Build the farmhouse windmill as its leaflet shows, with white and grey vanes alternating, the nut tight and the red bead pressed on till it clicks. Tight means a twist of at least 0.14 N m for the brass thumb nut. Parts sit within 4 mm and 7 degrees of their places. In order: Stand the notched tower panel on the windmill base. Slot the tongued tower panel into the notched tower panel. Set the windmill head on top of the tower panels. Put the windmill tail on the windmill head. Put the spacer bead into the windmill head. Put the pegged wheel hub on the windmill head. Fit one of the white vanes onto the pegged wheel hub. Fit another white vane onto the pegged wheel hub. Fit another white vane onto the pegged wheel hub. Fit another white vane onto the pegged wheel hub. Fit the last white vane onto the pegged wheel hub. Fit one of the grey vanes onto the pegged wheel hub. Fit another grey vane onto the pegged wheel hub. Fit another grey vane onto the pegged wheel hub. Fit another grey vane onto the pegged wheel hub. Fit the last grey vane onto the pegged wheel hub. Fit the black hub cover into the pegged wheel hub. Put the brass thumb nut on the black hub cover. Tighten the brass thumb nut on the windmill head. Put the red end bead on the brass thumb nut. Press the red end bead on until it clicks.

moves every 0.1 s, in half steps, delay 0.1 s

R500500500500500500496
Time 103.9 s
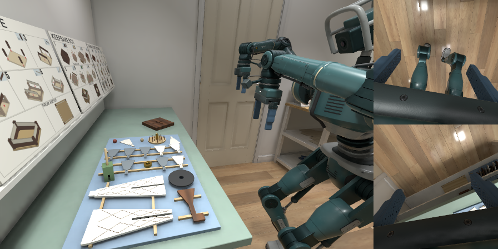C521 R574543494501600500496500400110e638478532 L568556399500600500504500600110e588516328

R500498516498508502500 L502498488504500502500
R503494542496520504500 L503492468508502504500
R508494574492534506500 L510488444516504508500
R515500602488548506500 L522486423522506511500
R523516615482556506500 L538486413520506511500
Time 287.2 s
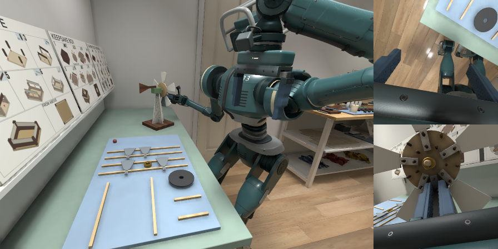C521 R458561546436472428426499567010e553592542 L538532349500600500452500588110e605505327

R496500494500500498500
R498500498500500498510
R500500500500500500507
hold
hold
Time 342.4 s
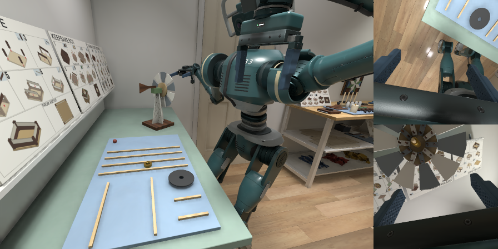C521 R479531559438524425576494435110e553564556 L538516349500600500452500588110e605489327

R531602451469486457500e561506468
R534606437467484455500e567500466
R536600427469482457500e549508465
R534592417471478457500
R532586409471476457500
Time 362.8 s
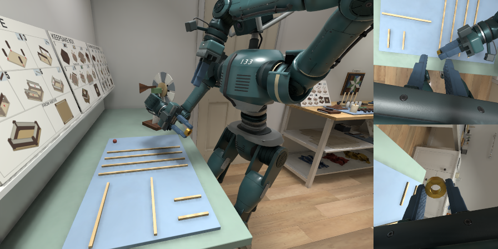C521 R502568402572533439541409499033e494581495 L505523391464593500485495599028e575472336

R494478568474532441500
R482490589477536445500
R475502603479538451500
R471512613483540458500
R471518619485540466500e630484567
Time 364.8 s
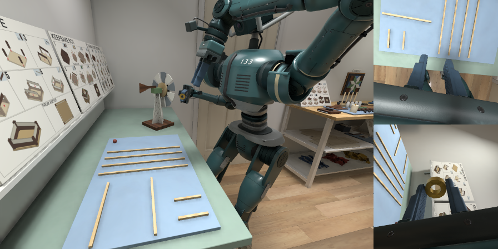C521 R493552492481498402514401500033e576568539 L505523391464593500485495599028e575472336

B498497492
B495492480
B491486465
B487480451
B484476439
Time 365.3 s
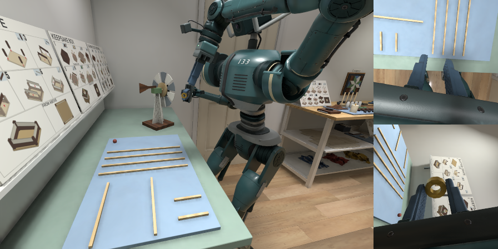C521 R495552500476498403514401499033e581568542 L502523399464593502491494599028e568472339

B482473432
B481472428
B481472427
B481473428
B483474434
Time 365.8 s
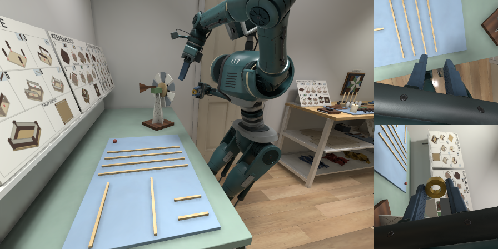C521 R514552539450498414513401495033e605568555 L492523440466593511519495598028e542472361

B485477442
B488482453
B491487466
B495493481
hold
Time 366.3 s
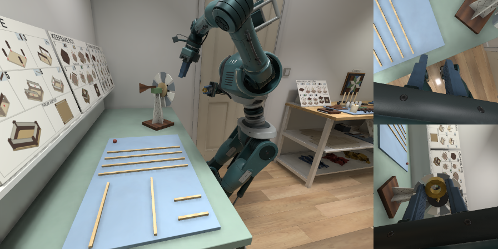C521 R531552560435498424512401493033e626568560 L492523467469593517536495593028e526472383

hold
hold
hold
hold
R476504505498498502500 L497502524502504504500
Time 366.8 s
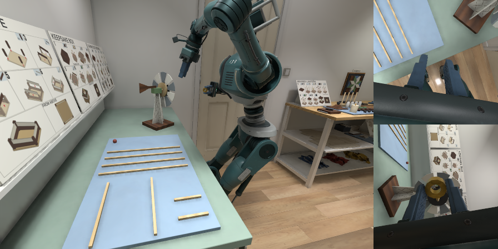C521 R531552560435498424512401493033e627568560 L492523467469593517536495593028e526472384

R446508507496496502500 L493506552504510508500
R412510512492494502500 L490510586506516514500
R390508513492494504500 L489510606508520518500e464480573
R376502507494494504500 L487512616509522520500e464478587
R376496503 L487512618509522522500
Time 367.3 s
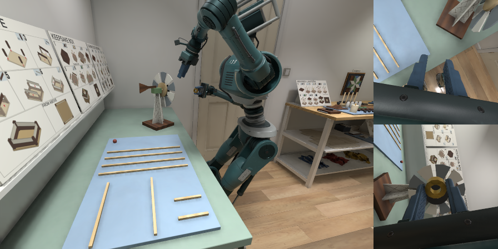C521 R511554562439491421515401499033e613575572 L490525486462589526548495588028e519470395

R374492499500504498500 L487512618509522522500
R376490497504508496500 L487510616509520522500
R378492497508510496500 L487512612509520522500e480496593
R384494497510510496500 L487516602507518520500e484502586
R414496484508508496500 L482526571504510514500
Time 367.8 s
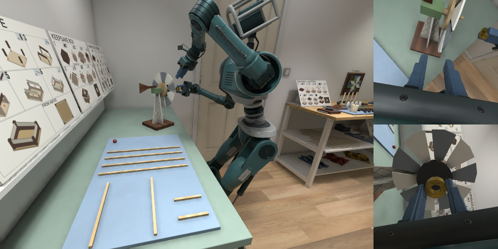C521 R478553561437495423513401496033e585579587 L486528517452578539564501577028e510467420

R447496471 L477534539
R469498469 L478530519
R481498476 L484522510
R492500488 L490512506
R498500496
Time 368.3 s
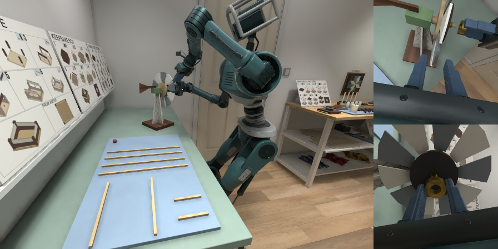C521 R467552555434498425512401493033e573578590 L481535525450576542566502575028e507471430

hold
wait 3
R498500498 L500500498
hold
hold
hold
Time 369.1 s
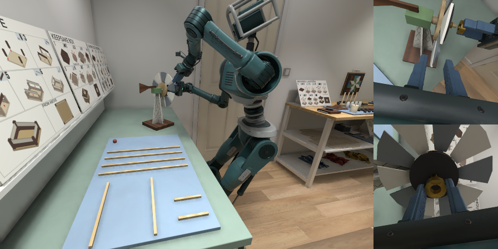C521 R466552554434498425512401493033e573578590 L481536525450576542566502575028e506472430

R498500496500502500500 L498504502
R494502492 L496510504500502502500
R490504488498502500500 L494516508502502504500
R488502486498504502500 L492520510502502506500
R490502488 L490522510
R492500490 L490520510502500504500
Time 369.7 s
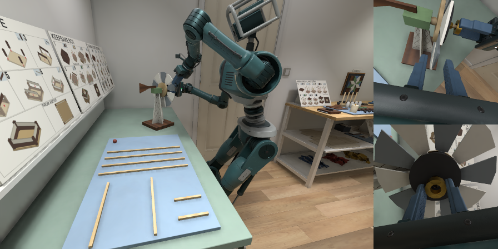C521 R465553553433497426512401493033e572579589 L480538526449574543567503575028e505473432

R494500494 L492516508
R496500494 L494512506
R496500494 L492510506
R496500494 L492510506500502502500
R494500496 L494508504
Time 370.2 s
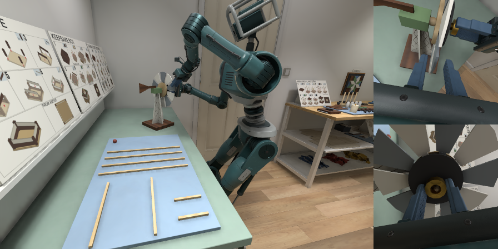C521 R463553550432497426512401493033e570580588 L477543529447573544567504574028e504476434

R496500496 L496506502
hold
hold
R498502498 L500500500500500500472
hold
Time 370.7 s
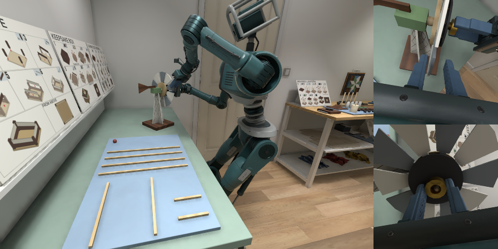C521 R462553550432496426512401493033e570580588 L477544529447572544567504574028e503477435

hold
hold
hold
hold
hold
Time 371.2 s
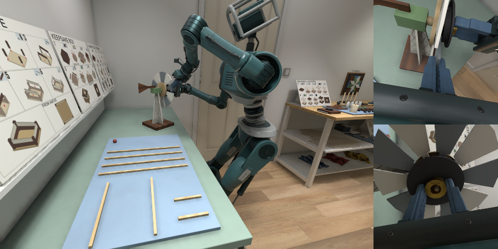C521 R462553549432496426513401493033e569580588 L477544529447572544567504574003e503477435

hold
hold
R500500500
R500498500502498498500
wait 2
R498498498
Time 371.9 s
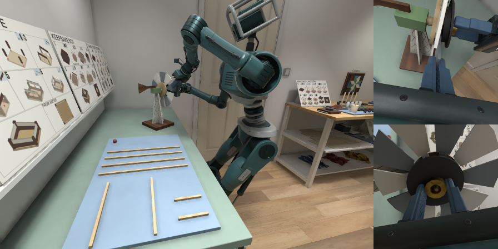C521 R462552550433498426512401493033e569579589 L477544530447572544567504574003e503477435

R498498496
R498500496
hold
hold
hold
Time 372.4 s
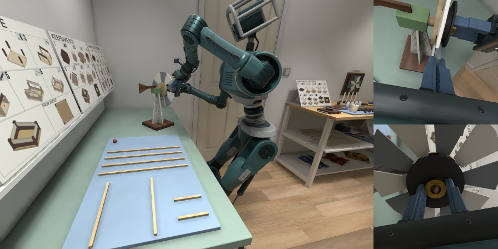C521 R462552549433498426512401493033e569579589 L477544529447572544568504574003e503477435

hold
R498498498
hold
hold
R500500500498500502500
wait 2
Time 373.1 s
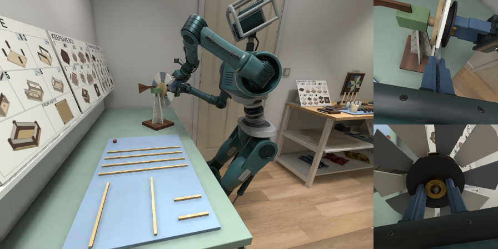C521 R462552549433497426512401493033e569579589 L477544529447572544567504574003e503477435

R500500500479498479500
R500500498457498453500
R498500498442496438500e507478530
R498500500434496430500
R500500500428496424500
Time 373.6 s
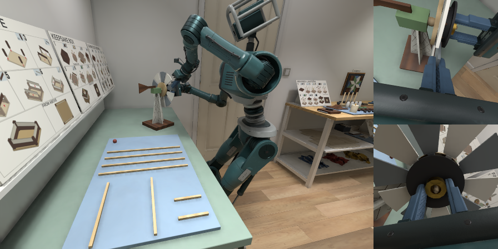C521 R462552549433497425477406525033e569577592 L477544529447572544567504574003e503477435

R500500500428496424500
R500498500430496424500
R498498500430496424500
R498500500428498424500
R500500500428498424500 L500500500
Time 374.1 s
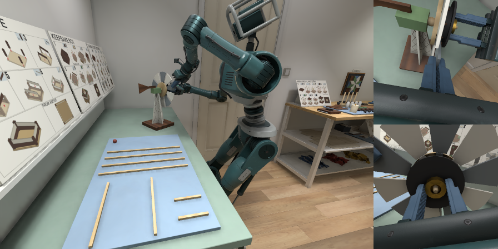C521 R462552549433497425428475565033e570569601 L476544529447572544567504574003e503477435

R500500500428496424500
R500498500428496424500
R500498500430496424500
R500500500430496424500
R500500500438496434500
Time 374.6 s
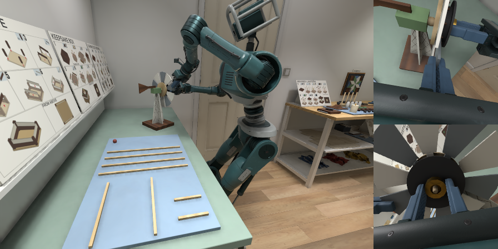C521 R462552549433497426443566549033e571559609 L477544530447572544567504574003e503477435

R498500500449498447500
R498500500471498469500
R500500500490500488500
hold
hold
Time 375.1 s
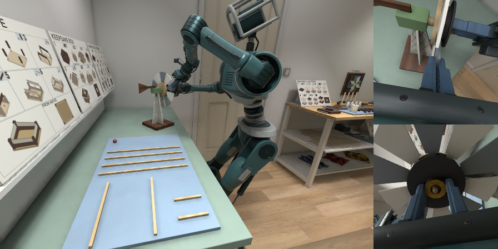C521 R462552549433497426470592524033e570554612 L477544530447572544567504574003e503477435

hold
R500500500500500500510
R500500500500500500509
hold
hold
R500500500504500504500
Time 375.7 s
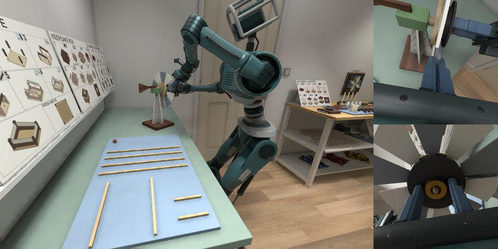C521 R462552549433497426469592524042e570554612 L477544530447572544568504574003e503477435

R500500500521500523500
R500500500541502545500
R500500500560504562500e502524486
R500500498570504572500
R500500498572504576500
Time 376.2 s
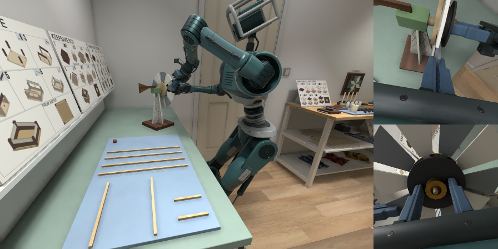C521 R462552549433497426445569547042e570558610 L477544530447572544568504574003e503477435

R500500500572504578500
R500500500574504580500
R500500500574504578500
R500500500574504578500
R500500500572504578500
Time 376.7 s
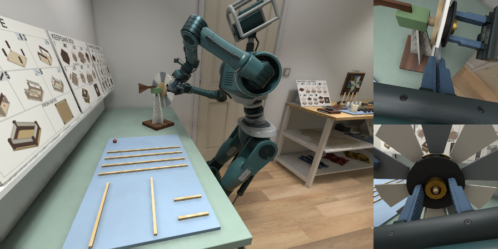C521 R462552549433497426428477566042e571569601 L477544530447572544567504574003e503477435

R500500500572502578500
R500500498574504578500e493524472
R498500500572504578500
R500500500574504578500
R500500500574504578500
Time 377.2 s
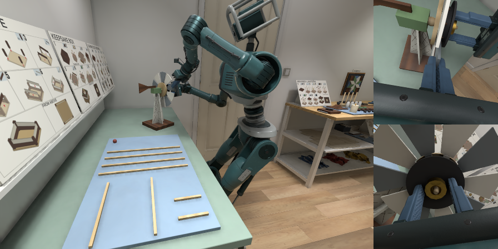C521 R461552549433497426484403519042e569577592 L477544530447572544567504574003e503477435

R500500498572504578500
R500498500572504578500
R500500500574504578500
R500500500574504578500
R500500498574504578500
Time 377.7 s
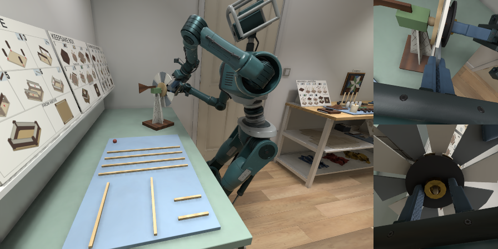C521 R462552549433497426552427456042e567582585 L477544530447572544567504574003e503477435

R500500500572504578500
R500500500572504578500
R498500500574504580500
R500498500574504578500
R500500500574504578500
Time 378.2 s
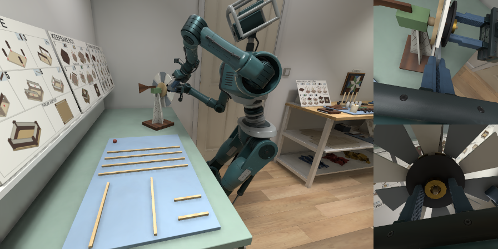C521 R461552549433497426573518434042e565585579 L477544530447572544567504574003e503477435

R500500500574504578500
R500500500574504580500
R500500500572504578500
R500500500566504570500
R500500500554504557500
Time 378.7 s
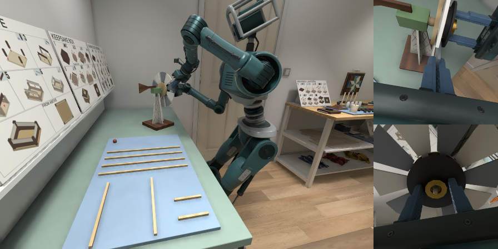C521 R462552549433497426528592472042e564586575 L477544530447572544567504574003e503477435

R500500498531502533500
hold
hold
R500500500500500500460
R500500500500500500460
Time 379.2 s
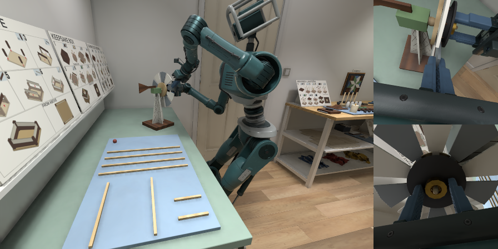C521 R462552549433497426507599490042e563587574 L477544530447572544567504574003e503477435

R500500500500500500461
hold
hold
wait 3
R500500500479498479500
R500500500457498455500
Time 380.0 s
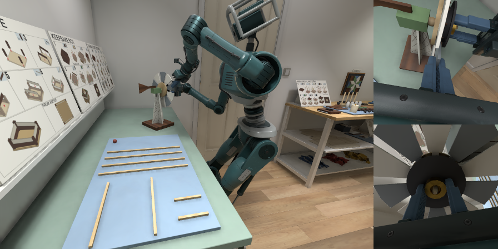C521 R462552549433497426509599488033e563587574 L477544530447572544567504574003e503477435

R500500500440496436500
R500500500434496430500
R500500500448498443500
R500500500465498463500
R500500500475498473500
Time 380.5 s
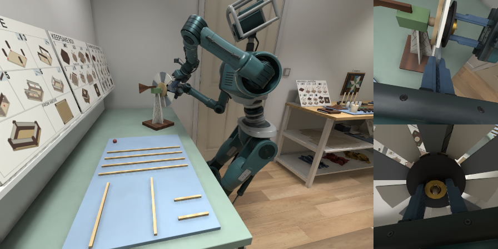C521 R462552549433497426553568449033e564586576 L477544530447572544567504574003e503477435

R500500500477498475500
R500500500477498475500
R500500500473498471500
R500500500457498453500
R500500500438496434500
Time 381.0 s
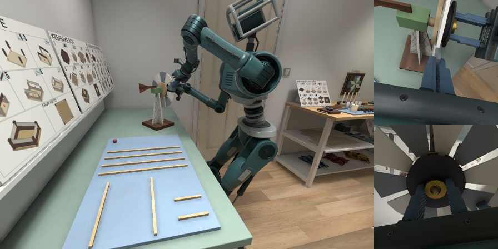C521 R461552549433497426568539438033e565585578 L477544530447572544568504574003e503477435

R500500500430496426500
R500500500428496424500e509488522
R500500500428496422500
R500500500428494422500
R502500500428494424500
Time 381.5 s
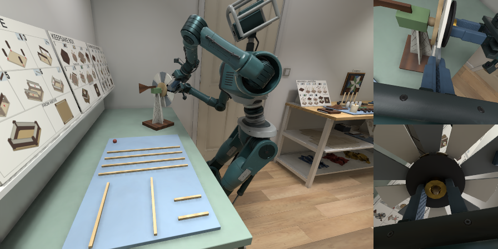C521 R461552549433498426562443446033e567583582 L477544530447572544568504574003e503477435

R502500500428496424500
R502500498428496424500
R500500498426496422500
R500498500426494422500
R500498500426494424500
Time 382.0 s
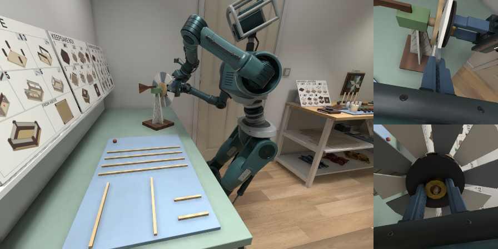C521 R461552549433497426500400503033e568580588 L477544529447572544568504574003e503477435

R500498500428496424500
R502498500432496428500e509474534
R502498500446496443500
R502500500465498463500
R500500500473498473500
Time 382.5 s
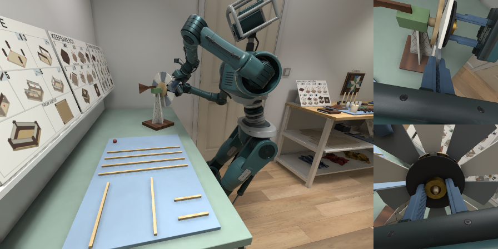C521 R461552549433497426445434552033e570574596 L477544530447572544568504574003e503477435

R500498500475498475500
R500498500475498475500
R500498500473498473500
R500498500457498455500
R500498500438498436500
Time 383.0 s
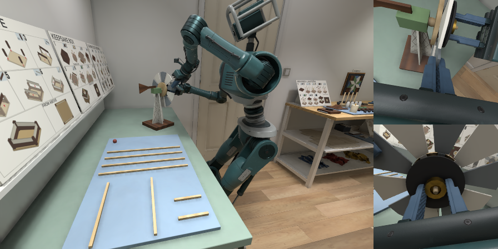C521 R461552548433497426431466563033e570571599 L477544530447572544567504574003e503477435

R500500500430496426500
R500500500428496424500
R500498502428498424500
R500498502430498424500
R500500500438496434500
